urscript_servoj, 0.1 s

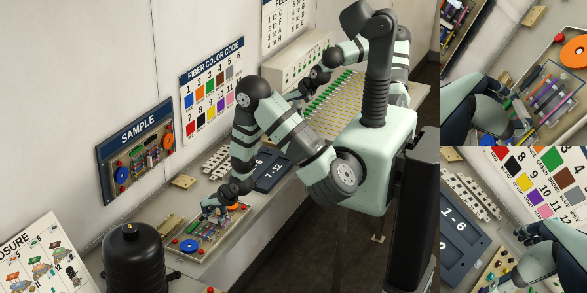R joints 160 63 30 135 58 10 -29, 428 -291 178, 0 1 -100, 100 0 0, 81, tips 13 -10 103, 18 89 104, 3 90 105, -11 90 102. L joints 134 -2 5 132 6 36 6, 446 180 45, 3 0 -100, -100 0 -3, 18, tips 12 -19 104, 13 -62 106, 5 -38 53, -8 -36 47. Torso joints 793. Base. Camera -364 1410 1194, 46 -72 -52, -85 -52 -2
servoj([2.7948, 1.1079, 0.5227, 2.3534, 1.0177, 0.1671, -0.5042]) # right
rq_move(0) # right
set_thumb([0.013, -0.010, 0.103]) # right
set_index([0.018, 0.089, 0.104]) # right
set_middle([0.003, 0.090, 0.105]) # right
set_ring([-0.011, 0.090, 0.102]) # right
servoj([2.3468, -0.0345, 0.0865, 2.3077, 0.1062, 0.6366, 0.1088]) # left
rq_move(197) # left
set_thumb([0.012, -0.019, 0.104]) # left
set_index([0.013, -0.062, 0.106]) # left
set_middle([0.005, -0.038, 0.053]) # left
set_ring([-0.008, -0.036, 0.047]) # left
set_torso([0.793])
set_base([0.000, 0.000, 0.0000])

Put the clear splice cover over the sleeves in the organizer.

servoj([2.3304, -0.0331, 0.0849, 2.3041, 0.1004, 0.6496, 0.0975]) # left
rq_move(244) # left
set_thumb([0.014, -0.037, 0.099]) # left
set_index([0.015, -0.043, 0.101]) # left
set_base([0.000, 0.000, 0.0001])
